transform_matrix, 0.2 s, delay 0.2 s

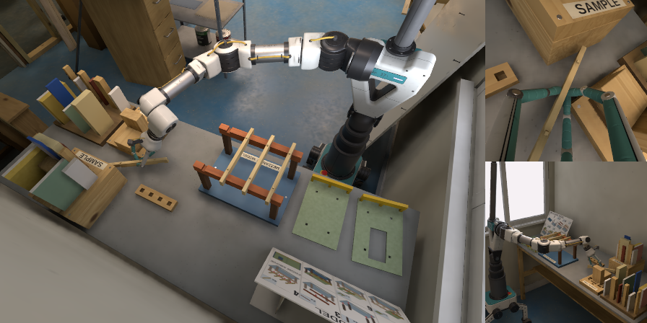R 683 -734 46, 35 -50 -80, -82 -57 0, 5, tips 0 -16 199, 5 3 198, -3 4 198. Base. Camera 918 -46 927, -43 -30 -85, -51 86 -5
matrix: 0.455 -0.820 0.346 0.683 -0.654 -0.572 -0.496 -0.734 0.604 0.000 -0.797 0.046; gripper: 0.005; thumb: 0.000 -0.016 0.199; index: 0.005 0.003 0.198; middle: -0.003 0.004 0.198
base: 0.000 0.000 0.000

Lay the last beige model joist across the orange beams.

matrix: 0.598 -0.656 0.461 0.626 -0.528 -0.755 -0.389 -0.678 0.603 -0.011 -0.798 0.119; gripper: 0.008; thumb: 0.000 0.002 0.192; index: -0.008 -0.010 0.191; middle: 0.012 -0.013 0.189
